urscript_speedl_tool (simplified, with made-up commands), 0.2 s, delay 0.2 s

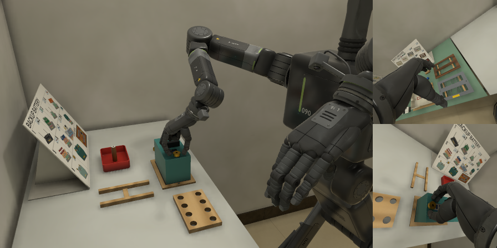R -34 503 869, 1 100 1, -100 1 4, 33, tips 15 23 124, 23 71 125, 6 71 125, -10 40 64, -22 40 58. L 183 288 393, 0 100 0, 91 0 42, 96, tips 15 12 123, 21 -106 124, 4 -106 125, -13 -107 122, -28 -104 102. Base. Camera 627, 0 42 91, 100 0 0

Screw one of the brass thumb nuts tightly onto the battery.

right: speedl(in_tool([-0.003, -0.003, 0.001, 0.01, 0.00, -1.59]), a=5)
right: rq_move(169)
right: set_thumb([0.000, 0.000, 0.000])
right: set_index([0.000, 0.000, 0.000])
right: set_middle([0.000, 0.000, 0.000])
right: set_ring([0.000, 0.000, 0.000])
right: set_little([0.000, 0.000, 0.000])
left: speedl(in_tool([0.002, 0.002, -0.001, 0.00, 0.00, 0.00]), a=5)
left: rq_move(0)
left: set_thumb([0.000, 0.000, 0.000])
left: set_index([0.000, 0.000, 0.000])
left: set_middle([0.000, 0.000, 0.000])
left: set_ring([0.000, 0.000, 0.000])
left: set_little([0.000, 0.000, 0.000])
set_base([0.000, 0.000, 0.00])
